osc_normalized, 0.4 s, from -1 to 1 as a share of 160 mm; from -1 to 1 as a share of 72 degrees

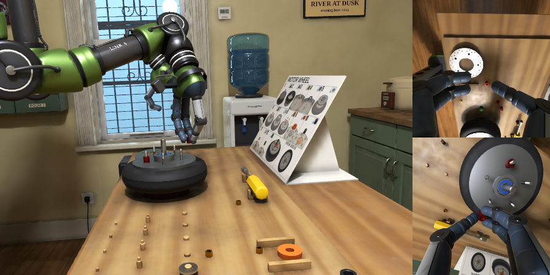R 507 -36 149, -3 4 -100, -52 85 4, 3, tips 0 -12 145, 12 8 147, -12 7 147. L 442 361 169, 0 0 -100, 100 -7 0, 30, tips 0 24 129, 12 -23 131, -12 -23 131. Base. Camera 486 -800 284, 7 98 -18, 100 -8 -4

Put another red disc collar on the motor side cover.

[-0.140, 0.233, -0.023, 0.004, 0.000, 0.025, 1.00, 0.000, 0.000, 0.000, 0.000, 0.000, 0.000, 0.000, 0.000, 0.000, 0.000, 0.002, -0.001, 0.000, 0.000, 0.000, 0.51, 0.000, 0.000, 0.000, 0.000, 0.000, 0.000, 0.000, 0.000, 0.000, 0.000, 0.000, 0.000]
